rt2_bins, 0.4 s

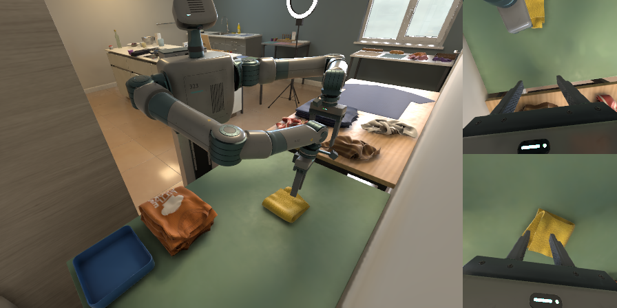R 515 186 68, 1 -17 -99, 43 -89 16, 52. L 434 384 203, 0 1 -100, -97 -26 0, 90. Base. Camera 936 -346 699, -72 40 -57, 51 86 -4

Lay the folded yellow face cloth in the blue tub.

0 135 124 132 134 141 171 152 128 128 128 128 128 128 76 128 128 128
